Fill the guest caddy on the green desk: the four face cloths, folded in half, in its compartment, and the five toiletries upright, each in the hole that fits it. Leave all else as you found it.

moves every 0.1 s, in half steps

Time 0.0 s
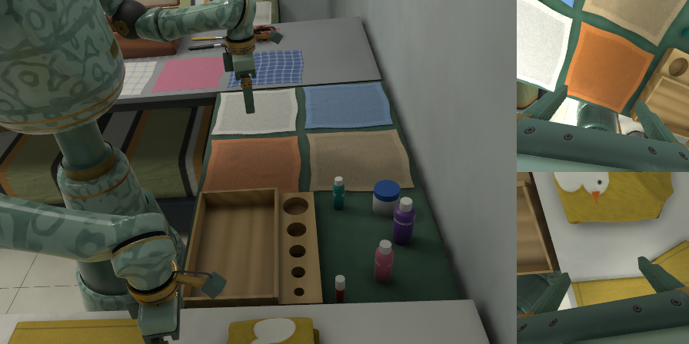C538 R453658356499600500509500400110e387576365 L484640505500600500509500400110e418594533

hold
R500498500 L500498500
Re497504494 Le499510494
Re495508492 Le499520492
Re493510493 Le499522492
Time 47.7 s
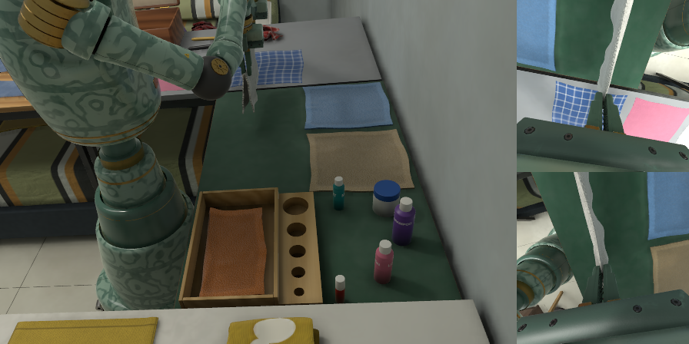C538 R482644546500600501600500494004e467608477 L487643596499600499400499506004e433594645

R498488498 L498486500
hold
hold
hold
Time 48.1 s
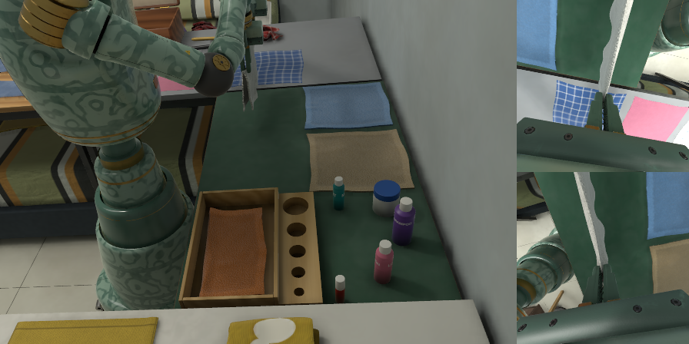C538 R482642546500600501600500494004e468607477 L486641596499600499400499506004e434593645

R498498500
hold
hold
hold
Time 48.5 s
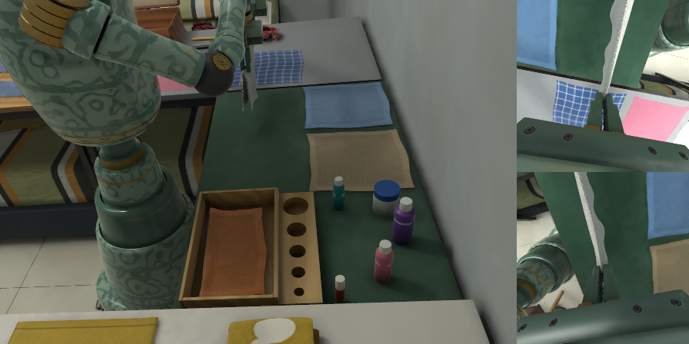C538 R481642546500600501600500494004e468607477 L486641596499600499400499506004e434593645

hold
hold
hold
hold
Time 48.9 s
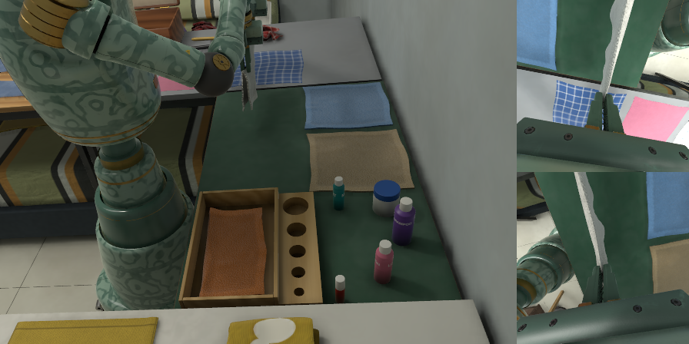C538 R481642546500600501600500494004e468607477 L486641596499600499400499506004e434593645

hold
hold
hold
hold
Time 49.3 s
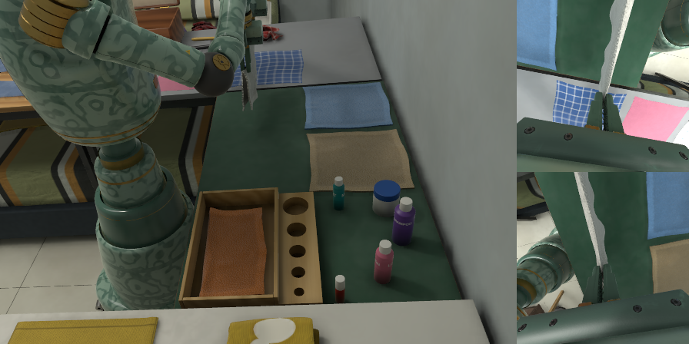C538 R481642546500600501600500494004e468607477 L486641596499600499400499506004e434593645

hold
hold
hold
hold
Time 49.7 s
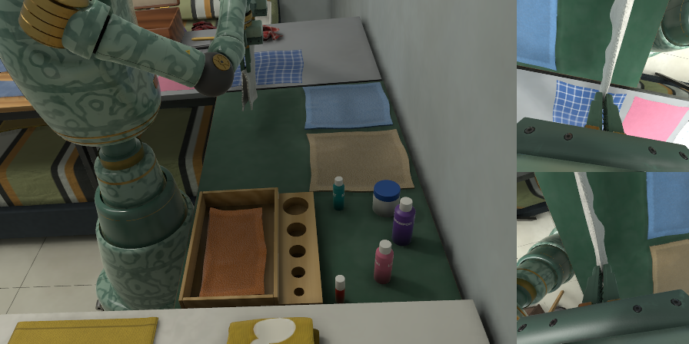C538 R481642546500600501600500494004e468607477 L486641596499600499400499506004e434593645

B499494500
B497484500
L500498498 B495472500
L499496494 B493462500
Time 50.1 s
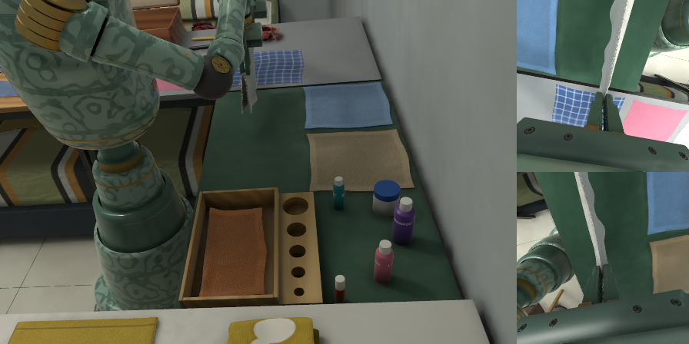C538 R481642542500600500600500494004e468607471 L486642593499600499400499506004e433593639

B491454499
B491450499
B491450500
R500500498 B491454500
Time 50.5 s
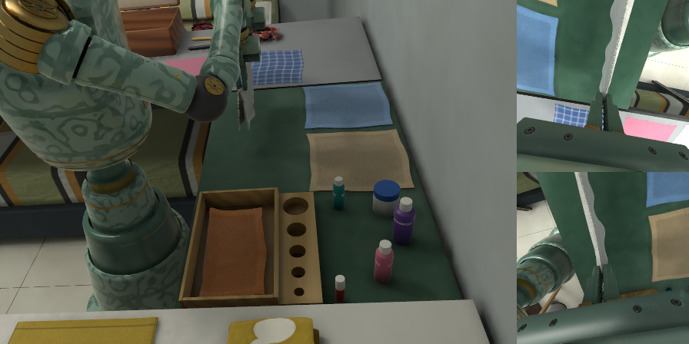C538 R479642519500600501600500494004e466607450 L484641569499600499400499506004e431593618

B492461500
B494470499
B497481500
hold
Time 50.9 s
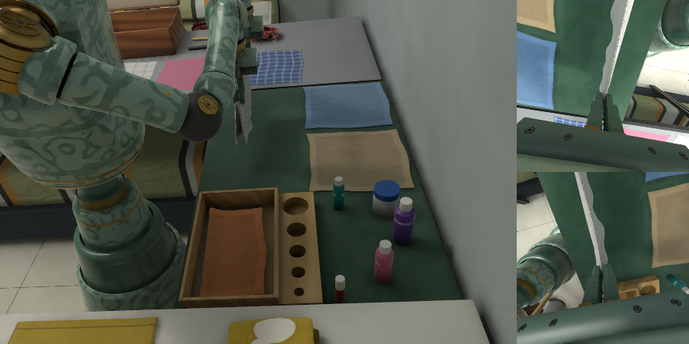C538 R478642504500600501600500494004e464607436 L483641555499600500400499507004e430593604

hold
hold
hold
hold
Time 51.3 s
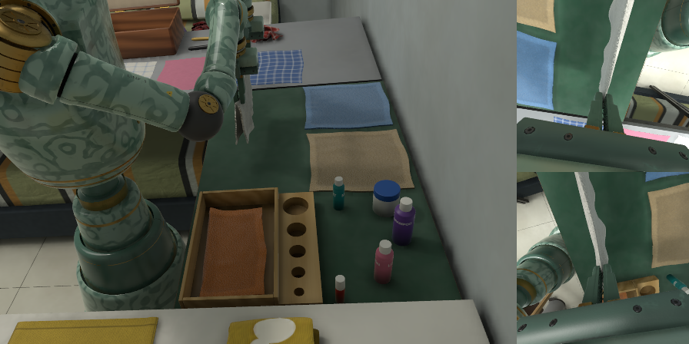C538 R478642505500600501600500494004e464607436 L483641556499600499400499506004e430593604

hold
hold
hold
hold
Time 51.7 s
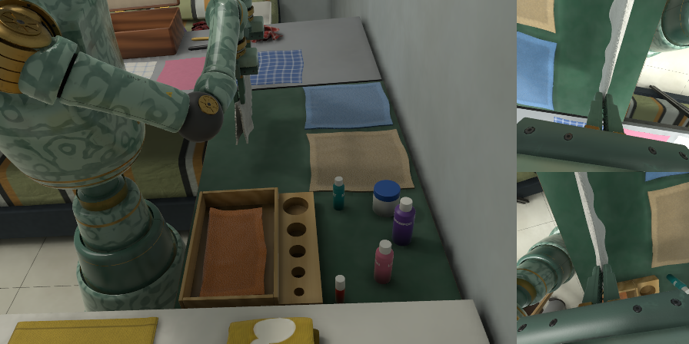C538 R478642505500600501600500494004e464607436 L483641556499600499400499506004e430593604

hold
hold
hold
hold
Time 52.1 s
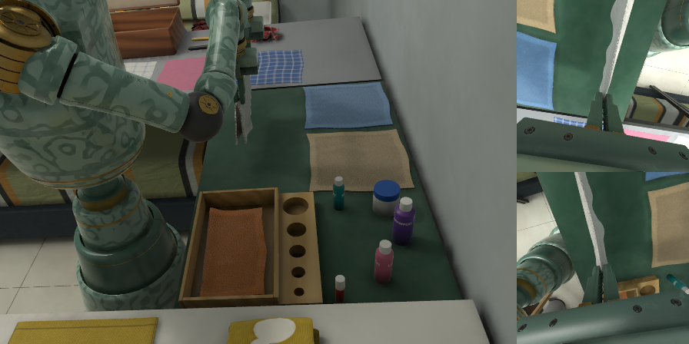C538 R478642505500600501600500494004e464607436 L483641556499600499400499506004e430593604

hold
hold
hold
hold
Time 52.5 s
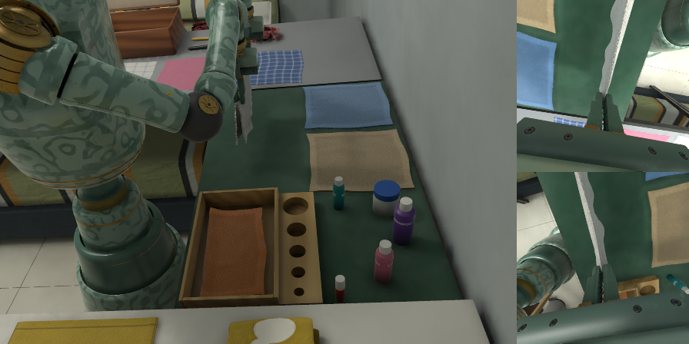C538 R478642505500600501600500494004e464607436 L483641555499600499400499506004e430593604

R501498486 L499498486
R501500470 L501498470
R504500449 L502498452
R505500437 L503500440
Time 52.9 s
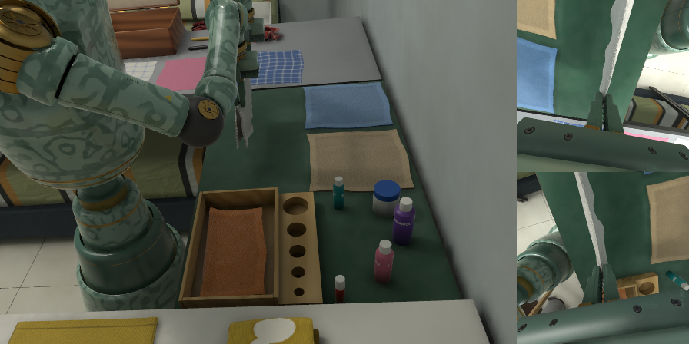C538 R478642499500600501600500494004e465607430 L483641550499600499400499506004e433594601

R504500433e510488431 L502500434
R504500433 L504498433
R504498433 L502498434
R504500433 L502498434
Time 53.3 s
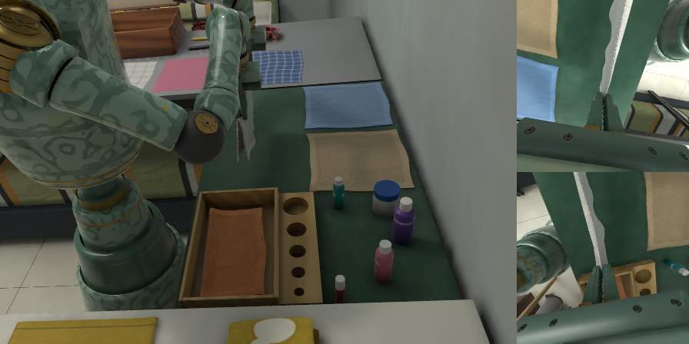C538 R479642487500600501600500494004e466605416 L484641537499600499400499506004e442595593

R504500433 L502498436
R504500431e485504439 L504498433
R504500431 L504500433
R504500433 L502500436e528510449
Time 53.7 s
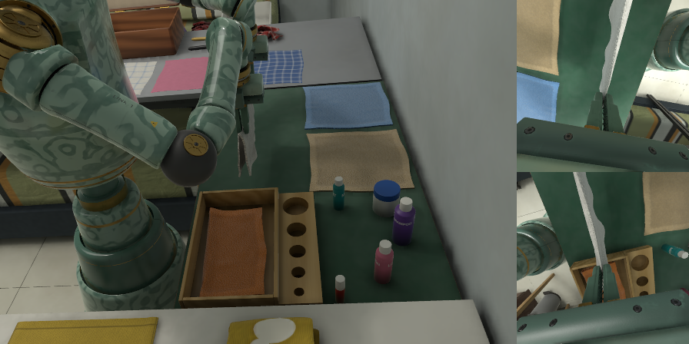C538 R480642471500600501600500494004e463606403 L485641521499600500400499506004e449596583

R504500433 L502498436
R504500433 L502498434
R506500433 L502498434
R506502431e467500447 L504500433
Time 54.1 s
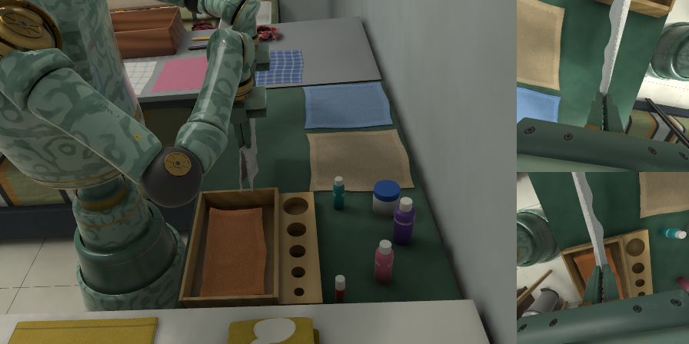C538 R482642457500600501600500494004e458605390 L486641507499600500400499506004e455596572

R504500433e466500451 L502500436
R502500434 L502498436
R504500433 L502498434
R506500433 L504500433500500498500e513504439
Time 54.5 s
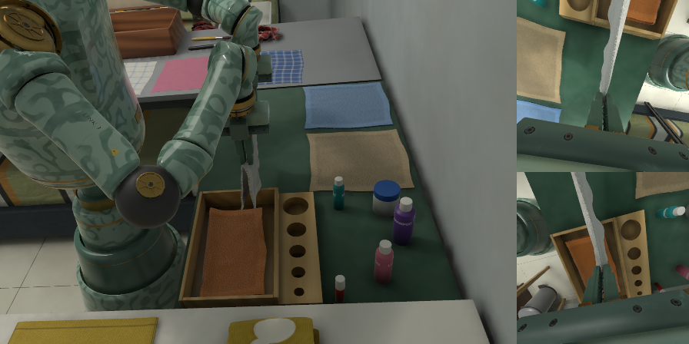C538 R483643443500600501600500494004e450604379 L486641493498600500400498506004e459596559

R506500433 L504500433e509504437
R504500431 L502498436e507500437
R504500433 L502498436
R504500433 L504498433
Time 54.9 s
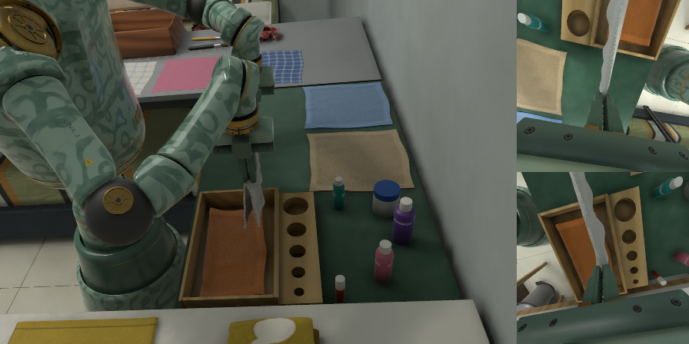C538 R484643430500600501600500494004e443602370 L487641481499600500400499506004e461596546

R504500433e463488465 L504498433
R504500433e463488467 L504498435
R504500433e463484467 L502500436
R504498433e465480469 L502498436
